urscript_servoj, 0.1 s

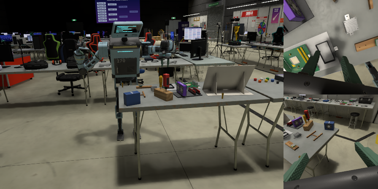R joints 16 46 70 141 -74 88 -15, 319 -388 356, 78 50 -36, 59 -79 18, 110. L joints 116 54 -75 86 -91 106 -3, 545 369 247, 1 1 -100, -58 -82 -1, 50. Torso joints 425. Base. Camera 2566 -87 611, -95 10 -30, 12 99 -2
servoj([0.2732, 0.8001, 1.2187, 2.4644, -1.2855, 1.5392, -0.2615]) # right
rq_move(0) # right
servoj([2.0184, 0.9348, -1.3029, 1.5067, -1.5888, 1.8482, -0.0458]) # left
rq_move(139) # left
set_torso([0.425])
set_base([0.000, 0.000, 0.0000])

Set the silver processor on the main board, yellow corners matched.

servoj([1.9738, 0.9303, -1.2932, 1.6698, -1.5605, 1.8222, 0.2545]) # left
